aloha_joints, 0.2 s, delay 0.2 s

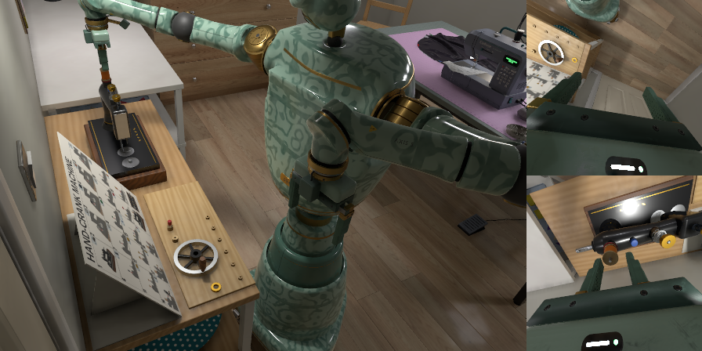R joints 59 79 -27 50 117 -132 27, 351 -726 319, 3 2 -100, 24 97 2, 41. L joints 138 63 -115 131 146 -107 98, 338 258 381, 0 0 -100, 0 100 0, 110. Torso joints 366. Base. Camera 802 599 940, -53 -57 -63, -77 64 7
[2.402, 1.091, -2.005, 2.295, 2.547, -1.859, 1.715, 1.00, 1.030, 1.372, -0.476, 0.877, 2.047, -2.308, 0.478, 0.37, 0.366, 0.000, 0.000, 0.000]

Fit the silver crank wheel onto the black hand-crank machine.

[2.402, 1.091, -2.005, 2.295, 2.547, -1.859, 1.714, 1.00, 0.912, 1.522, -0.557, 1.240, 2.391, -2.248, 0.967, 0.37, 0.366, 0.000, 0.000, 0.000]
